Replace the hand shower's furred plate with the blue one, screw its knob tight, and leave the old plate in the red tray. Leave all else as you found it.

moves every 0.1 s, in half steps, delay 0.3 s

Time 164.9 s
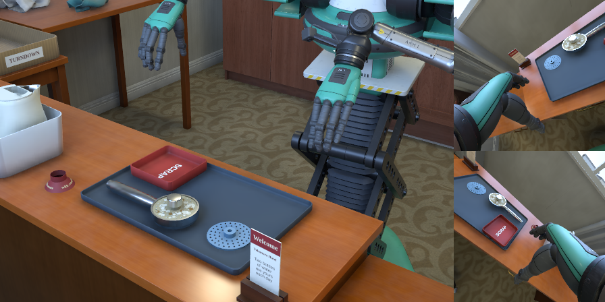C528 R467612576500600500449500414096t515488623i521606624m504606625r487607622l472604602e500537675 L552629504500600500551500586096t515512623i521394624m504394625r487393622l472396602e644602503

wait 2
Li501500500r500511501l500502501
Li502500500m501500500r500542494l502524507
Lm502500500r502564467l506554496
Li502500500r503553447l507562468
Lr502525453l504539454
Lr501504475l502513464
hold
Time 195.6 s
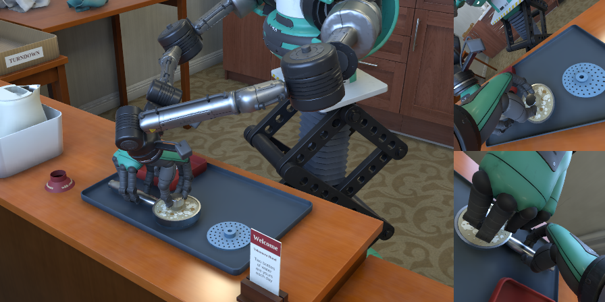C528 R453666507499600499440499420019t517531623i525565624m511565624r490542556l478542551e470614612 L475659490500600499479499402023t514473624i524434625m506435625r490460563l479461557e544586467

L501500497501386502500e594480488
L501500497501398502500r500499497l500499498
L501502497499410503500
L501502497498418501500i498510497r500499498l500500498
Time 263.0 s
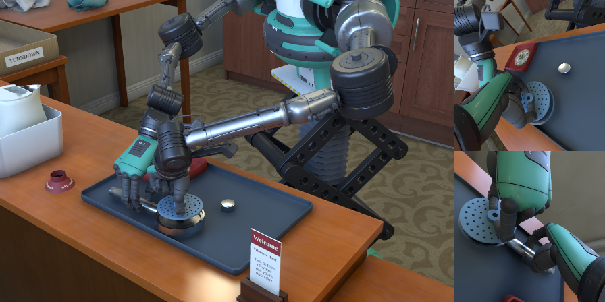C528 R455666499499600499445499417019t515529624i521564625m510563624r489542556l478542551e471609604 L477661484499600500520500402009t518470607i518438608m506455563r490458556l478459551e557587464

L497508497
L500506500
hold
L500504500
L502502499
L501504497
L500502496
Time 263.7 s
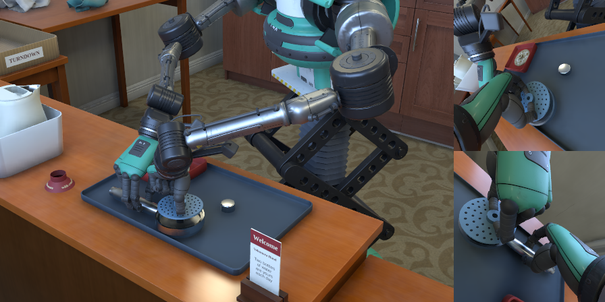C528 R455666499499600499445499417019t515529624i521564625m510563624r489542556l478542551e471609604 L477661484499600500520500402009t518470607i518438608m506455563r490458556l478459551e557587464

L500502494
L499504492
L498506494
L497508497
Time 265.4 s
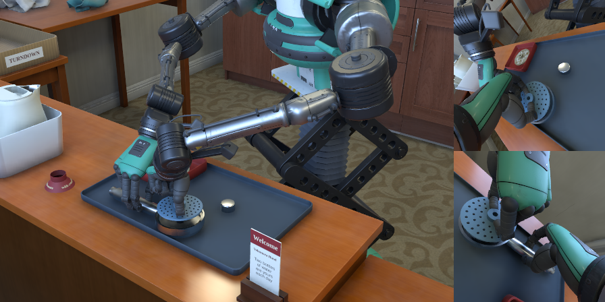C528 R455666499499600499445499417019t515529624i521564625m510563624r489542556l478542551e471609604 L477661483499600500520500402009t518470607i518438608m506455563r490458556l478459551e557588464

L498512496
L499512498
L499512498
hold
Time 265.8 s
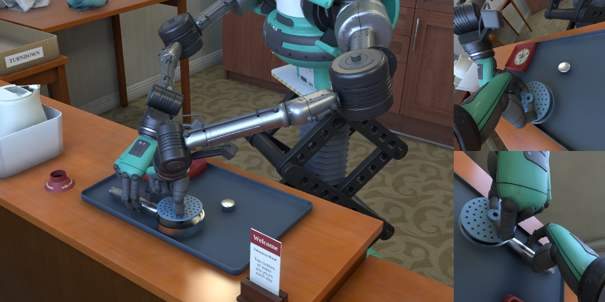C528 R455666499499600499445499417019t515529624i521564625m510563624r489542556l478542551e471609604 L477661483498600500520500402009t518470607i518438608m506455563r490458556l478459551e556588464

L499512498
L499512498
L499514498
hold
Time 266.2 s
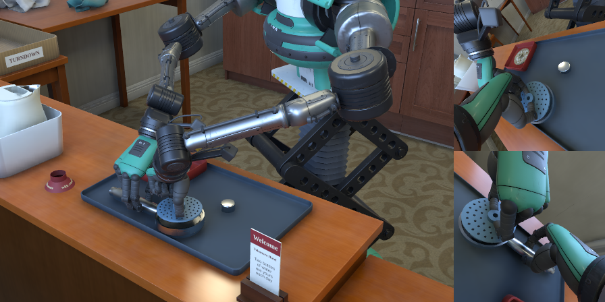C528 R455666499499600499445499417019t515529624i521564625m510563624r489542556l478542551e471609604 L477662483498600500520500402009t518470607i518438608m506455563r490458556l478459551e556588464

L499512498
L499512498501500497500
L499514498
L499514498
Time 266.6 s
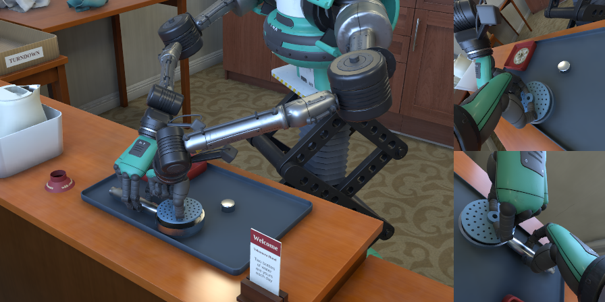C528 R455666499499600499445499417019t515529624i521564625m510563624r489542556l478542551e471609604 L477663483499600500520500402009t518470607i518438608m506455563r490458556l478459551e556588464

hold
L499512498
L499512498
L499512498
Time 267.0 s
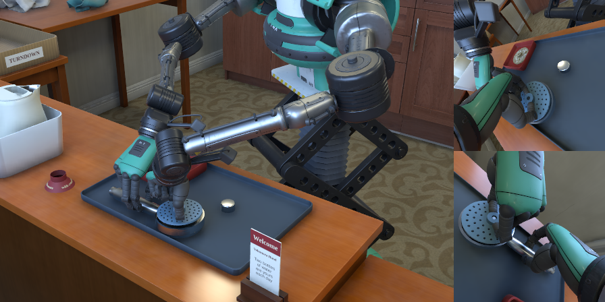C528 R455666499499600499445499417019t515529624i521564625m510563624r489542556l478542551e471609604 L477664483499600500520500402009t518470607i518438608m506455563r490458556l478459551e555589464

L499512498
L499512498
L499512498
L498512496501502497500
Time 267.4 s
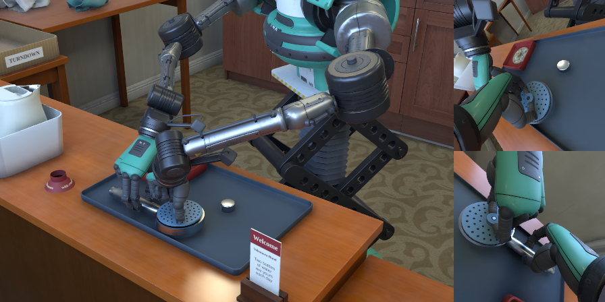C528 R455666499499600499445499417019t515529624i521564625m510563624r489542556l478542551e471609604 L477665483499600500520500402009t518470607i518438608m506455563r490458556l478459551e555589464

L498514496
hold
L499512498
L499512498
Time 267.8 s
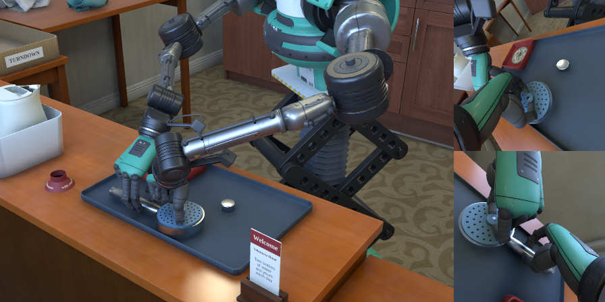C528 R455666499499600499445499417019t515529624i521564625m510563624r489542556l478542551e471609604 L477666483500600501520500402009t518470607i518438608m506455563r490458556l478459551e554590465

L499514498
hold
L499512498
L499514498502500499500
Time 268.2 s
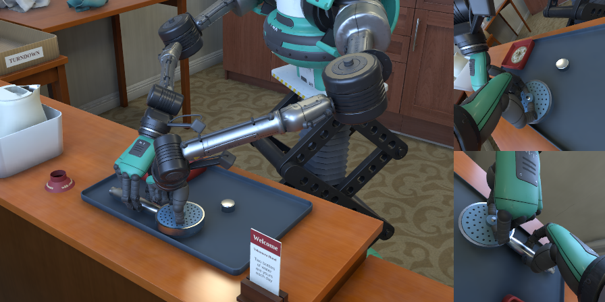C528 R455666499499600499445499417019t515529624i521564625m510563624r489542556l478542551e471609604 L477666483500600501520501402009t518470607i518438608m506455563r490458556l478459551e554590465

L499514498504500498500
L499514498
L499516498503500497500
hold
hold
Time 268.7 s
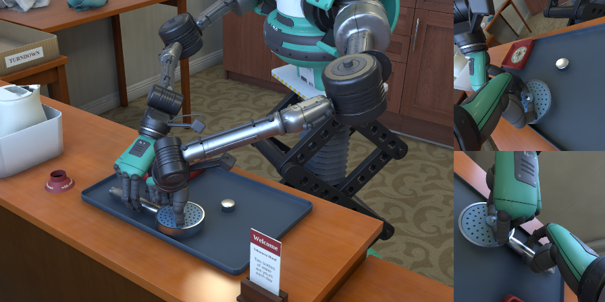C528 R455666499499600499445499417019t515529624i521564625m510563624r489542556l478542551e471609604 L477667483500600502520502402009t518470606i518437608m506455563r490458556l478459551e554590465

L499516498499500498500
L501516497497500499500
L501512497
hold
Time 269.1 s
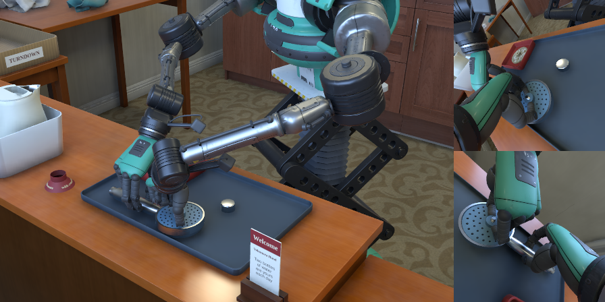C528 R455666499499600499445499417019t515529624i521564625m510563624r489542556l478542551e471609604 L477667483501600503520502402009t518470606i518437608m506455563r490458556l478459551e553591465

L499510498
hold
hold
hold
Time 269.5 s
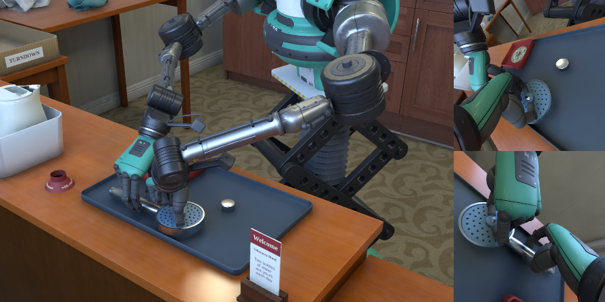C528 R455666499499600499445499417019t515529624i521564625m510563624r489542556l478542551e471609604 L477667483501600501520501402009t518470606i518437608m506455563r490458556l478459551e554590465

hold
hold
L497502497
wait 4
L499502498i502510495r500499499
L499500498t501495498i501505498r500499500
L497498499t500501500i500500501r500501500
L497492499i500499500r500501500
L497476499t500502500i500498500
L498458496t500502499i500498499
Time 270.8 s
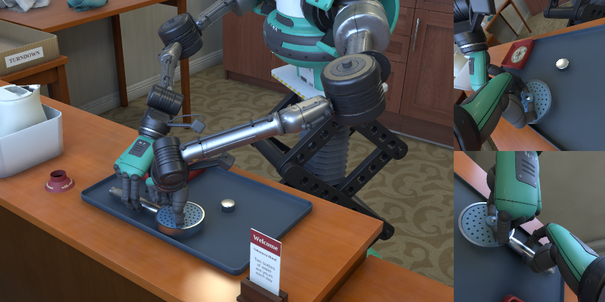C528 R455666499499600499445499417019t515529624i521564625m510563624r489542556l478542551e471609604 L477666483501600501520501402009t518470607i518437608m506455563r490458556l478459551e554590465

L498454496t499505500i499495500m500501502r500500502l500501501
L499458498t499507501i499492500m500501506r500499504l500501503
L497476499t499505500r500501504
L497492499i500496499m500500506r500501503l501501505
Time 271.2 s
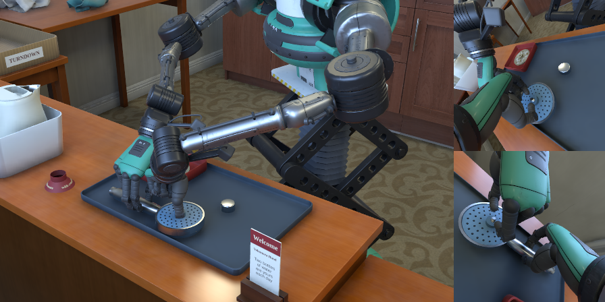C528 R455666499499600499445499417019t515529624i521564625m510563624r489542556l478542551e471609604 L477659483501600501520501402014t518474606i518434608m506455563r490459556l478459551e556588464

Lm500500506r500503504
Ll500500503
Lm500500504r500501503l500500502
Lt500501501i499499502
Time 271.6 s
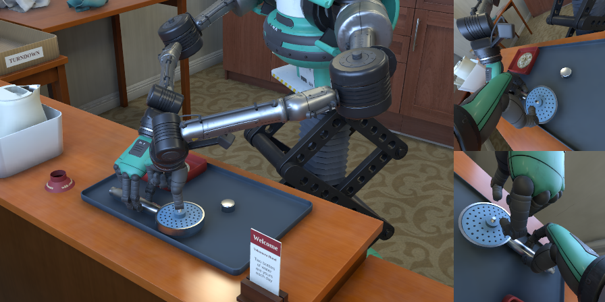C528 R455666499499600499445499417019t515529624i521564625m510563624r489542556l478542551e471609604 L477656483501600502520501402022t517478607i517428607m506456572r490461562l479460557e556587464

Lt501505508i500492511m499500512
Lt502517516i501480517m498490532
Lt499527516i503472514m499461547r500499501l500500501
Lt500527509i505477506m501440539
Lt498518501i506488500m502452519r500499501
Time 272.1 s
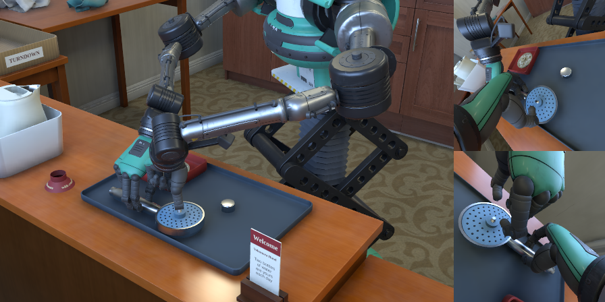C528 R455666499499600499445499417019t515529624i521564625m510563624r489542556l478542551e471609604 L477656483501600502520501402027t517481611i516423615m506457580r490461564l478460558e556587464

Lt498508498i505496499m502471503r500500501l501501501
Lt498503499m500489499r500500501
Lm500494500
hold
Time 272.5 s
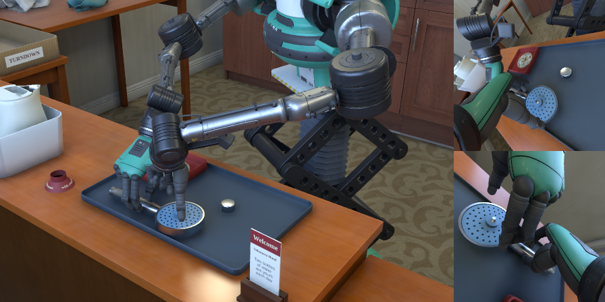C528 R455666499499600499445499417019t515529624i521564625m510563624r489542556l478542551e471609604 L477656483501600502520501402096t516511623i523397625m506399625r490460565l478461559e556587464

hold
hold
L505502502500498500500t500490501i500504500m500506500
L511502506500496500500t500484501i500509500m500511500
L520502511500492500500t500485501i500509500m500512500
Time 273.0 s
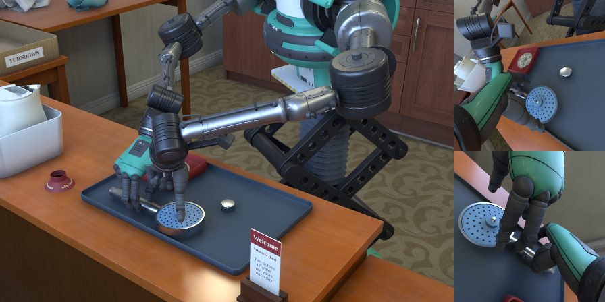C528 R455666499499600499445499417019t515529624i521564625m510563624r489542556l478542551e471609604 L477656483501600502520501402096t515512623i524398625m506393625r490460566l479461560e556587464

L526502515500490500500t500488500m500512500
L534502519500488500500t500488500i500506499m500512500
L538502524500486500500t500487500i500509499m500512500
L541504527500484500500t500494500i500510500m500512500
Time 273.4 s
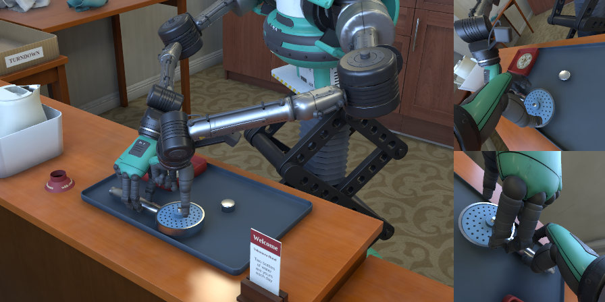C528 R455666499499600499445499417019t515529624i521564625m510563624r489542556l478542551e471609604 L480656485501600501524501403074t515496624i523408626m506406625r490460566l479461560e562586463

L544506528500484500500t500496500i500511500m500505500
L545508525500484500500t500498500i500505500m500505500
L543510526500486500500i500505500m500504500
L540510525500486500500t500497500i500501500l500500499
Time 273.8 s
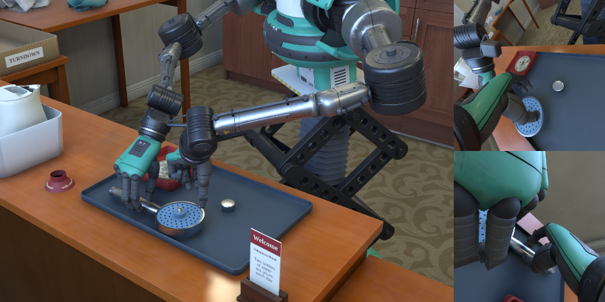C528 R455666499499600499445499417019t515529624i521564625m510563624r489542556l478542551e471609604 L489656491500600501535500406051t515485624i523419626m506420626r490460566l479461560e573584463

L535512522500486500500t500499500i500502500l500499500
L528512517500486500500t500495499i500503499m500503499
L522512513500490500500t499500500i500501500m500500499
L516510508500492500500t500501500m500499500
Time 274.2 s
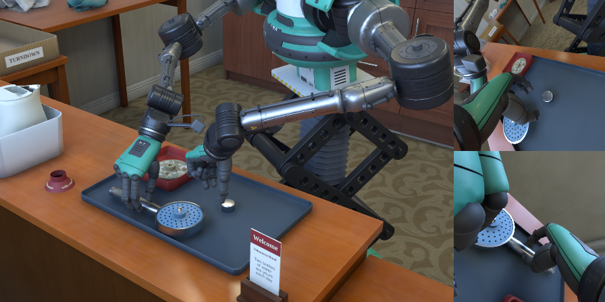C528 R455666499499600499445499417019t515529624i521564625m510563624r489542556l478542551e471609604 L498658497500600500545500411044t515483624i523423626m506424625r490460566l479461559e582582464

L511508506l500501500
L503504503
L500502500
hold
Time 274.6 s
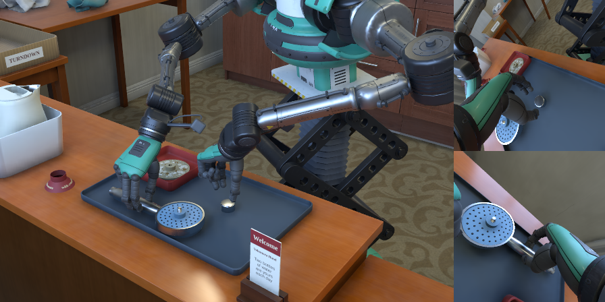C528 R455666499499600499445499417019t515529624i521564625m510563624r489542556l478542551e471609604 L502660499500600500549500413044t515483624i523424626m506424625r490460566l479461560e587581465

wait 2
L497516499
L498530501502498499500
L498538501
L497534499
L497528499
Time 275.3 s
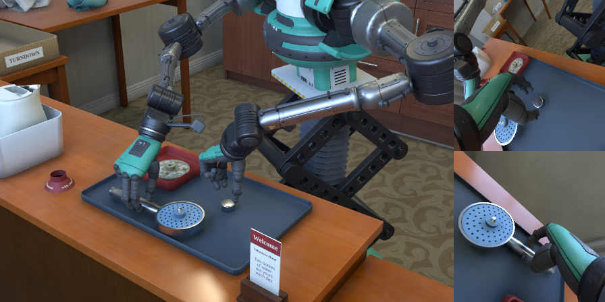C528 R455666499499600499445499417019t515529624i521564625m510563624r489542556l478542551e471609604 L502661499500600500549500413044t515483624i523424626m506423625r490460566l479461560e586582464

L497524499
L499516498
hold
hold
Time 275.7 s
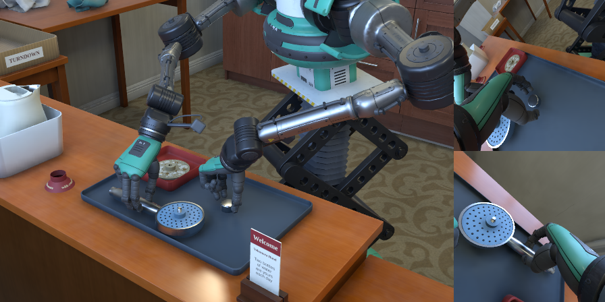C528 R455666499499600499445499417019t515529624i521564625m510563624r489542556l478542551e471609604 L502668499500600501550500413044t515483624i523424626m506423625r490460566l479461560e584583464

Lt500497500i500503500m500503500
Lt500491500i500509500m500508500
Lt500488500i500512500m500512500
Lt500498500i500503500m500502500
Lt500493499i500504499m500503499r500500499l500500499
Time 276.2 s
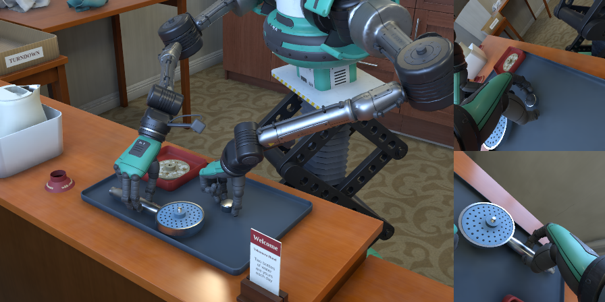C528 R455666499499600499445499417019t515529624i521564625m510563624r489542556l478542551e471609604 L502669499500600500550500413042t515482624i523425626m506425625r490460566l479461560e584583464

Lt501487497i499506498m500505498r500500497l501500497
L497498499500498500500t501482495i499510497m500509497
L497482499500488500500i499509498r500500497
L497464497500476500500i499509498m500508498r500500497l501500497
